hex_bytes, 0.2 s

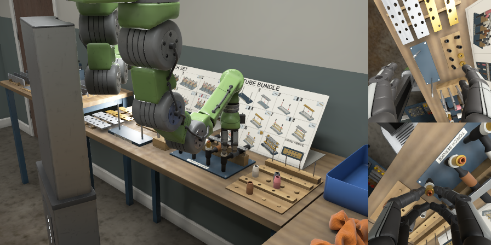R 161 577 1243, 0 100 0, 3 0 100, 12, tips 18 -14 146, 18 14 146, -18 6 143, -18 -6 143. L -258 460 1661, 0 100 0, 92 0 40, 126, tips 18 74 147, 18 -74 147, -18 -74 147, -18 74 147. Base. Camera 1529, 0 35 93, 100 0 0

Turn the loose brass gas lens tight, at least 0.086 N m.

80A7A37FE7FE7FFD9BFFF800800800800800800800800800800800800800800800800800800000800800800800800800800800800800800800800800800
